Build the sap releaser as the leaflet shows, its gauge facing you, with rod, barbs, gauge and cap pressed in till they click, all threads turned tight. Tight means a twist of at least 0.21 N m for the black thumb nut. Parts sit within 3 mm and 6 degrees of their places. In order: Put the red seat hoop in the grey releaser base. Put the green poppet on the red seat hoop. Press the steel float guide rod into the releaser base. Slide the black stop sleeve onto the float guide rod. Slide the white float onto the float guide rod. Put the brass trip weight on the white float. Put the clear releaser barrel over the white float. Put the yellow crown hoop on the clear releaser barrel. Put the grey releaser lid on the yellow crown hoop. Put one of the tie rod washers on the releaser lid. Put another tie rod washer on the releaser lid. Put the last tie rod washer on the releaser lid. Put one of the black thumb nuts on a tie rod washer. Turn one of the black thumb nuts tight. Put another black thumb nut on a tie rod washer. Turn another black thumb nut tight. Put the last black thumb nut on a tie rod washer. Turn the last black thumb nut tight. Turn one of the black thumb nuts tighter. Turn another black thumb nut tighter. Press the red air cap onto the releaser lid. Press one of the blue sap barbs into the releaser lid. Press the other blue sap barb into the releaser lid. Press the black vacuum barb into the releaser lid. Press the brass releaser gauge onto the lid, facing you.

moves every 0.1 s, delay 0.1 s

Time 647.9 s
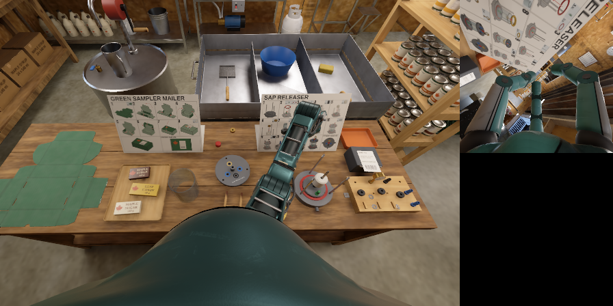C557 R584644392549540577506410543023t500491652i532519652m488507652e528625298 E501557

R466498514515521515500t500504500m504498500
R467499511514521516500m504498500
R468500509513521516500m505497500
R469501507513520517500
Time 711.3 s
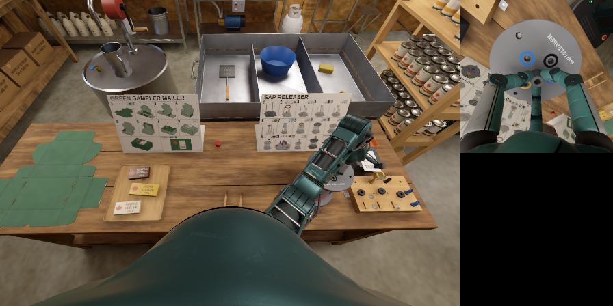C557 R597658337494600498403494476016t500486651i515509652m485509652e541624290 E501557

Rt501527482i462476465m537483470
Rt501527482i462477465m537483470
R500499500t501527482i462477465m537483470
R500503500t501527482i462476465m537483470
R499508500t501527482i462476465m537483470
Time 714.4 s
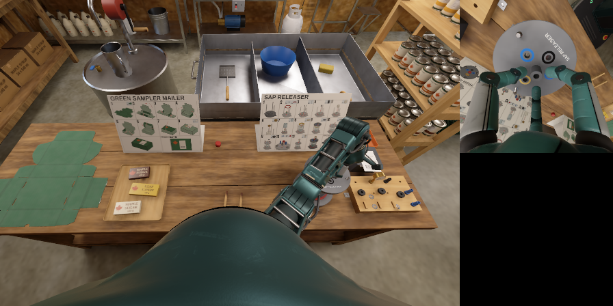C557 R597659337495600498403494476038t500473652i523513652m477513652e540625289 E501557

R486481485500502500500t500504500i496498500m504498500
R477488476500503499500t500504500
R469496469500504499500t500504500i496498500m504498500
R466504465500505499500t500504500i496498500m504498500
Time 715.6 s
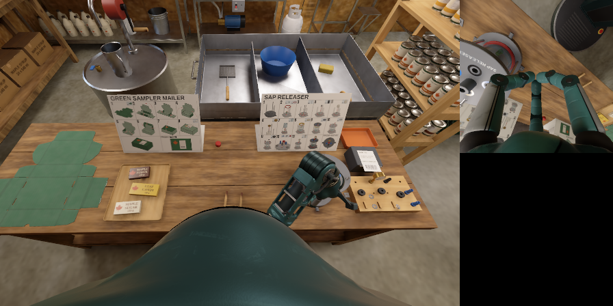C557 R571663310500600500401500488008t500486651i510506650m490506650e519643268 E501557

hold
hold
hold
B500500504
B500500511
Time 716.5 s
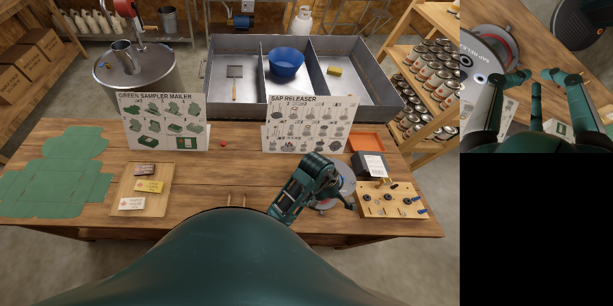C557 R571663310499600500401499488019t500482652i515509653m485509653e518643268 E501557

B501500549
R499500500 B501500555
R499500501 B500500561
B500500566
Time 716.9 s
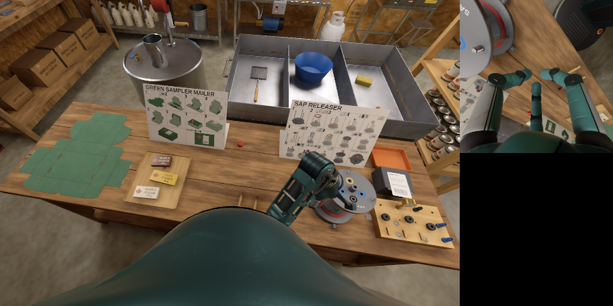C557 R571663310499600500401499488019t500482652i515509653m485509653e518643268 E501557

B500500571
B501500574
B501500578
B500500580
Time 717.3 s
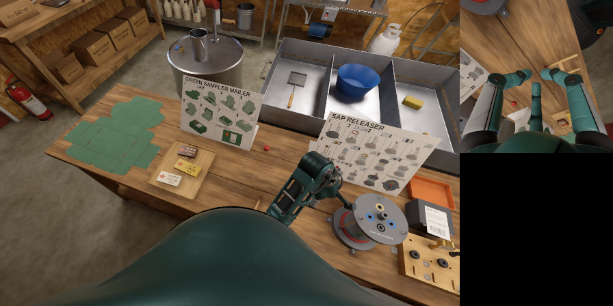C557 R571663310499600500401499488019t500482652i515509653m485509653e518643268 E501557

B500500583
B501500584
B501500585
B500500584
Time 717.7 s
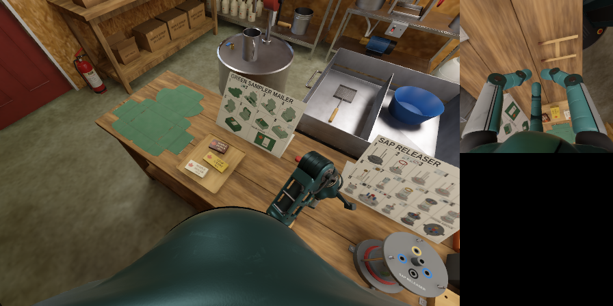C557 R571663310499600500401499488019t500482652i515509653m485509653e518643268 E501557

B500500583
B501500581
B501500578
B500500575
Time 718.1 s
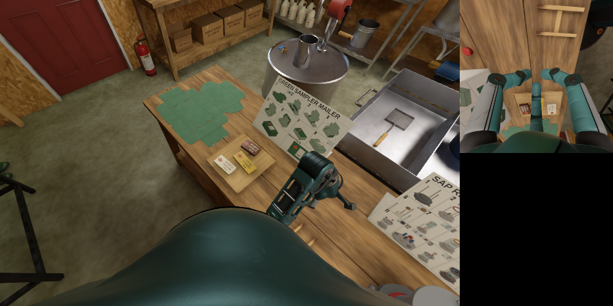C557 R571663310499600500401499488019t500482652i515509653m485509653e518643268 E501557

B500500570
B500500565
B501500560
B501500554
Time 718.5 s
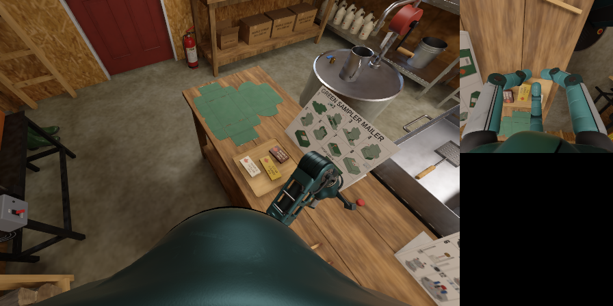C557 R571663310499600500401499488019t500482652i515509653m485509653e518643268 E501557

B500500548
B500500541
B500500534
B500500526
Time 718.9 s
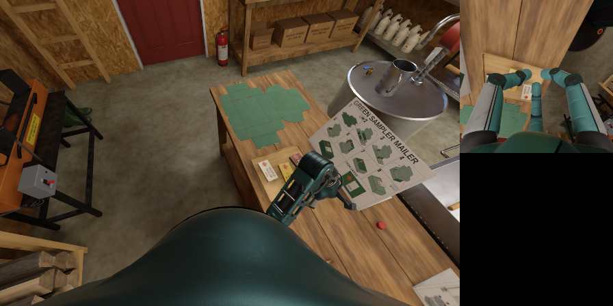C557 R571663310499600499401499488019t500482652i515509653m485509653e518643267 E501557

R501500499 B500500519
B500500511
B499500503
B494500500
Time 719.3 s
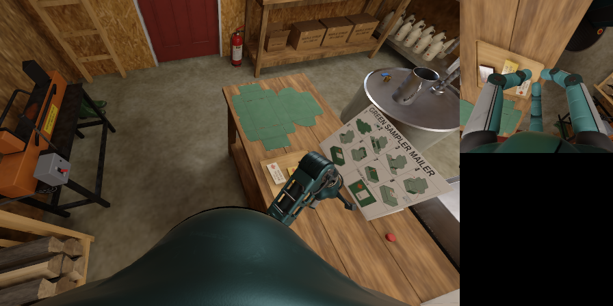C557 R571663310499600500401499488019t500482652i515509653m485509653e518643267 E501557

B486500499
R500499498 B478500499
B470500499
B462500500
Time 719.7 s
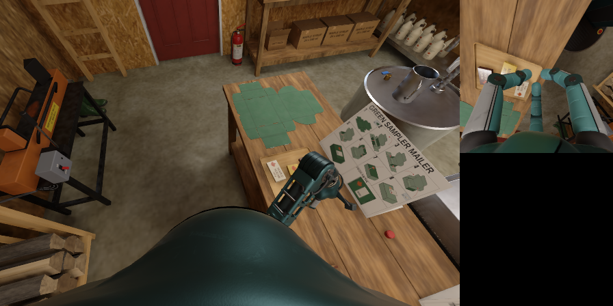C557 R571664309499600499401499488019t500482652i515509653m485509653e518643266 E501557

B455500500
B449500500
B443500500
B438500501
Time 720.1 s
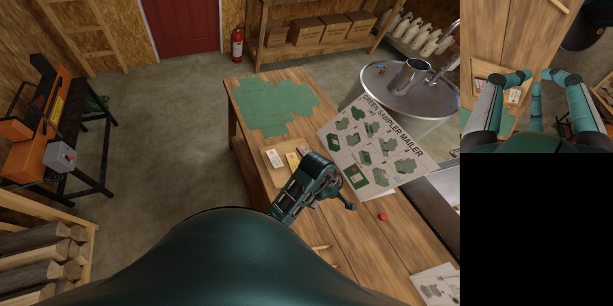C557 R571663310499600499401499488019t500482652i515509653m485509653e518643267 E501557

B435500501
B432500500
B430500500
B428500500
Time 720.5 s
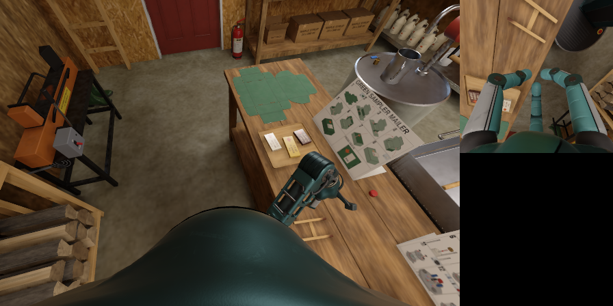C557 R571663310499600500401499488019t500482652i515509653m485509653e518643267 E501557

B428500501
B430500501
B432500501
B435500500
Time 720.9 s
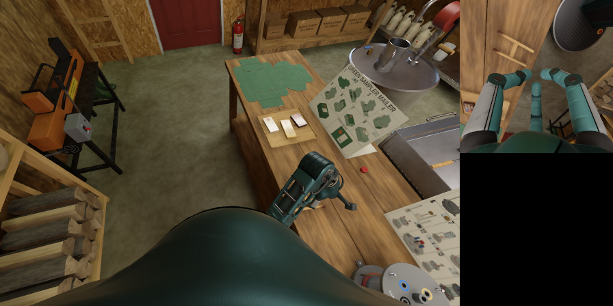C557 R571663310499600500401499488019t500482652i515509653m485509653e518643268 E501557

B439500500
B443500500
B449500500
B456500500
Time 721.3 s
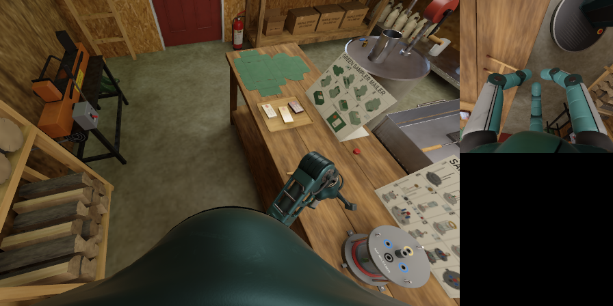C557 R571663310499600500401499488019t500482652i515509653m485509653e518643268 E501557

B462500500
B469500500
B477500500
B486500500
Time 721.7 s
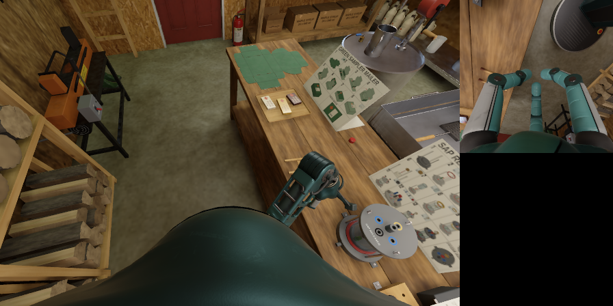C557 R571663310499600500401499488019t500482652i515509653m485509653e518643268 E501557

B494500500
B499500496
B500500487
B500500475
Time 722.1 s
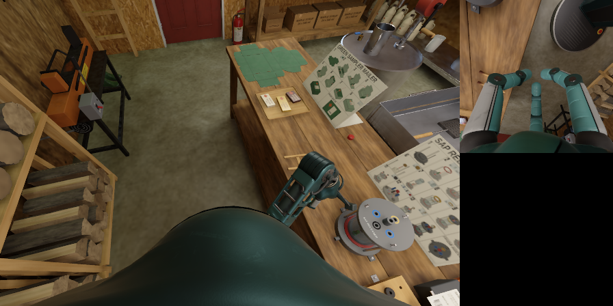C557 R571663310499600500401499488019t500482652i515509653m485509653e518643268 E501557

B500500464
B500500454
R501500498 B500500446
R501500500500501500500 B500500439
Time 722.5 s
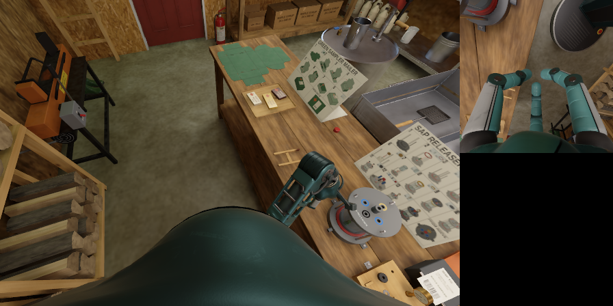C557 R571663310499600500401499488019t500482652i515509653m485509653e518643268 E501557

B500500432
R500500500 B500500427
B500500423
B500500421
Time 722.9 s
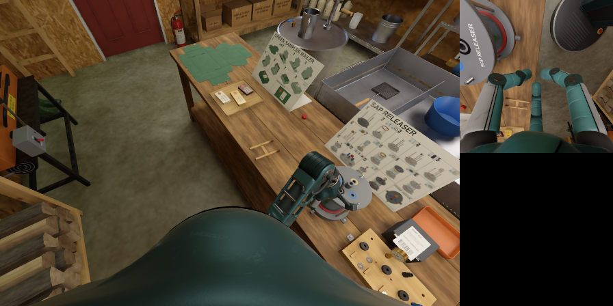C557 R571663310499600500401499489019t500482652i515509653m485509653e519643267 E501557

B500500420
B500500421
B500500423
B500500426
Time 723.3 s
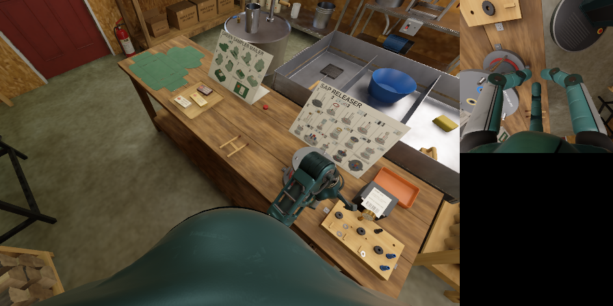C557 R571663310499600500401499489019t500482652i515509653m485509653e518643267 E501557

B500500432
B500500439
B500500446
B500500455
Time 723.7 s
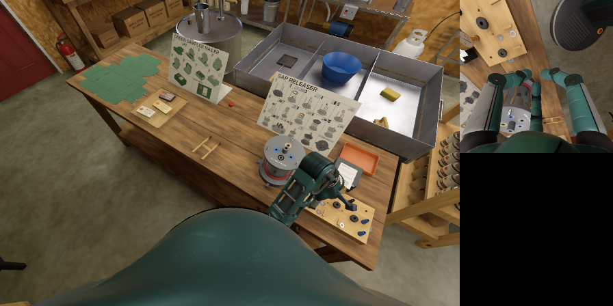C557 R571663310499600500401499489019t500482652i515509653m485509653e518643267 E501557

B500500465
R499500501 B500500475
B500500485
R499500501
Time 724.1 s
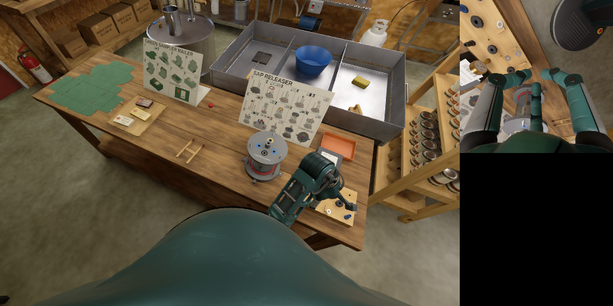C557 R571663310499600500401499489019t500482652i515509653m485509653e518643268 E501557

hold
hold
hold
hold
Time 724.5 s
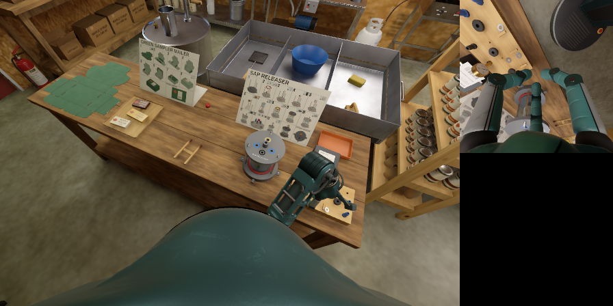C557 R571663310499600500401499489019t500482652i515509653m485509653e518643268 E501557

R504506505500503500500
R508514510500506500500
R513521516500509500500
R516526521500513499500
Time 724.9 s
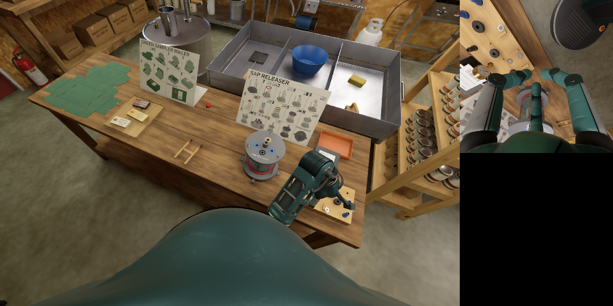C557 R573666312499600500400499493019t500482652i515509653m485509653e519643269 E501557

R519532525500515499500
R521535527501516499500
R521534526501516499500
R518530523501514499500
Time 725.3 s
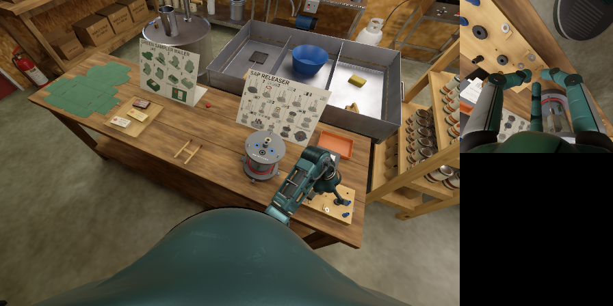C557 R581680322499600500401499514019t500482652i515509653m485509653e524640276 E501557

R515525518501511499500
R511521514500509499500
R506517508500506499500
R502513503
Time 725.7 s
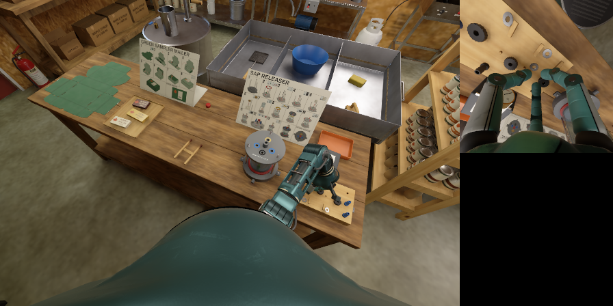C557 R587691330500600500405500532019t500482652i515509653m485509653e530633284 E501557

R500507501
hold
hold
hold
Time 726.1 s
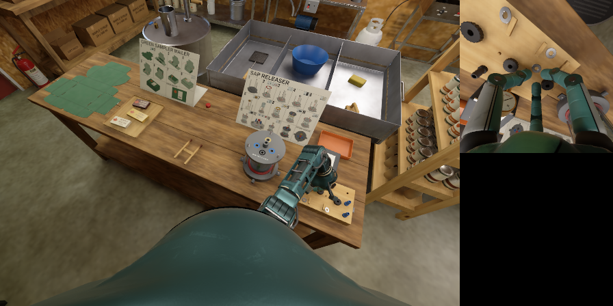C557 R588695331500600500406500534019t500482652i515509653m485509653e531632286 E501557

R500506500
R500513499
R500515499500500501500
R500514500
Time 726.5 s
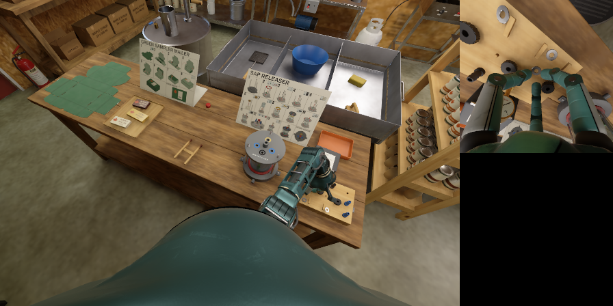C557 R588698331500600500406500534019t500482652i515509653m485509653e531632286 E501557

R500512500
R500510500
hold
hold
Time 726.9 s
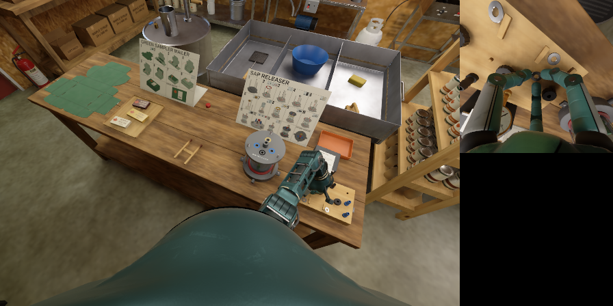C557 R588703331499600500406499534019t500482652i515509653m485509652e531632286 E501557

Rt500502500i497499500m502499500
Rt500505500i496497500m504498500
Ri495497500m504497500
Rt500505500i495497500m504497500
Rt500505500i495497500m505497500
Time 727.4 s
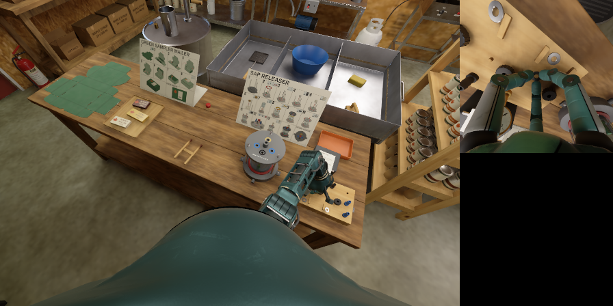C557 R588703331499600500406499534011t500486652i512507653m488507653e532631287 E501557

Rt500505500i495497500m505497500
Rt500505500i495497499m501500499
Rt500503499i495497497m505497497
Rt500509495i487493492m513492492
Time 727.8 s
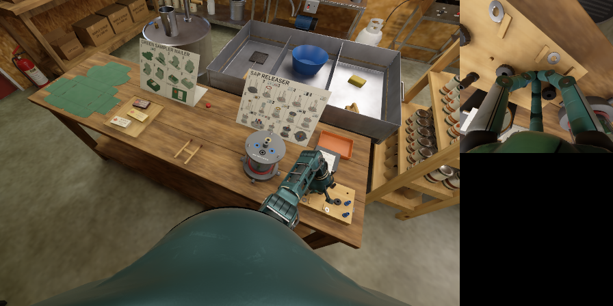C557 R588702331500600500406499534006t500490653i510506654m489506654e532632287 E501557

R500503500t500514491i480489486m521488487
Rt500516490i478487484m523487484
hold
hold
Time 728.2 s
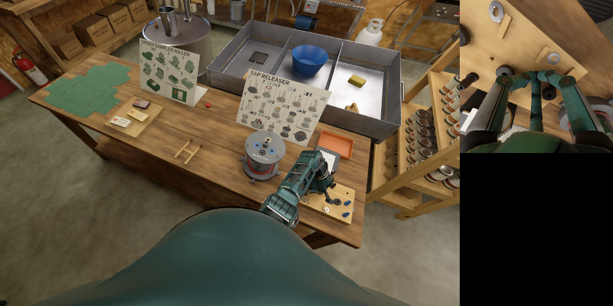C557 R588703331499600500406499534006t500490653i509505653m489506653e532631287 E501557

R500493500
R498482501500499500500
R494474508500497499500
R488470515500494500500
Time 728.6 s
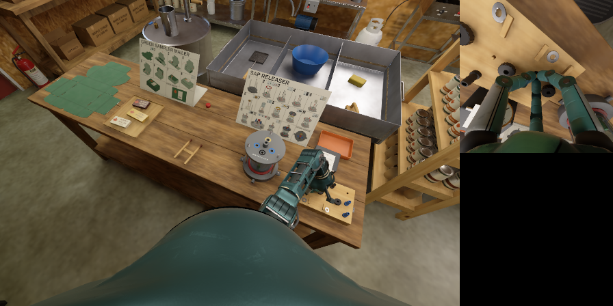C557 R588699331499600500406499533006t500490653i509505653m489506653e531632286 E501557

R482464522500491500500
R479458527500490500500
R477456530500489500500
R477455532500488501500
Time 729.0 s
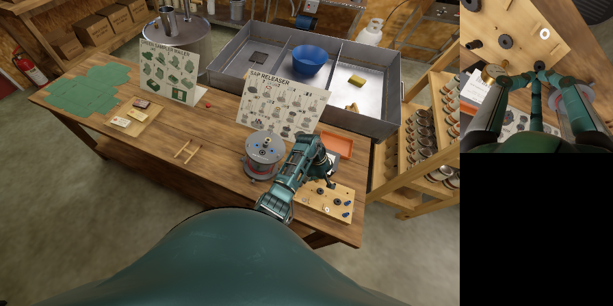C557 R581684340500600500402500522006t500490653i509505653m489506653e528632289 E501557

R475458534500487501500
R473460536500486500500
R471464537500485500500
R470467538500485501500
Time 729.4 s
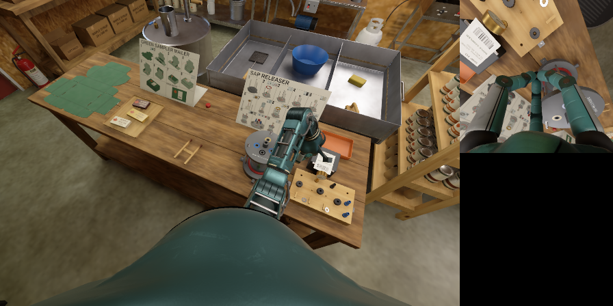C557 R570665355500600501400500502006t500490653i509505653m489506653e524627298 E501557

R471473537500486501500
R473479535500486500500
R473489536500486500500
R472499536500486500500
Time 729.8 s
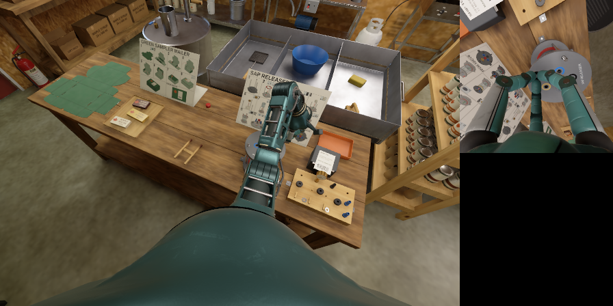C557 R558653371500600500402500481006t500490653i509505653m489506653e521618308 E501557

R476508531501488500500
R482513523501491500500
R490515513501495500500
R497514504
